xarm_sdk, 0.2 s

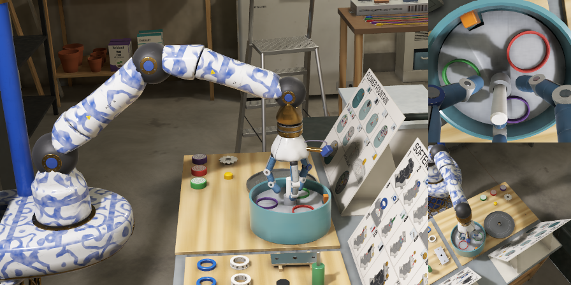R 626 -79 108, 0 3 -100, -82 -57 -2, 44, tips 0 -30 147, 26 15 147, -26 15 147. Base. Camera 375 -1635 879, 4 93 -38, 100 -7 -5
arm.set_servo_cartesian([626.2, -79.3, 108.4, -179.0, 1.6, -55.5])
arm.set_gripper_position(265)
arm.move_thumb(0.0, -30.1, 147.0)
arm.move_index(25.9, 15.0, 146.7)
arm.move_middle(-26.2, 15.1, 147.3)
base.move(0.0, 0.0, 0.0)

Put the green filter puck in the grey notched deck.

arm.set_servo_cartesian([620.6, -72.7, 148.5, -178.2, 0.7, -54.0])
arm.set_gripper_position(410)
arm.move_thumb(0.0, -42.5, 147.0)
arm.move_index(36.8, 21.4, 146.7)
arm.move_middle(-37.2, 21.6, 147.2)
base.move(-0.1, 0.0, 0.0)
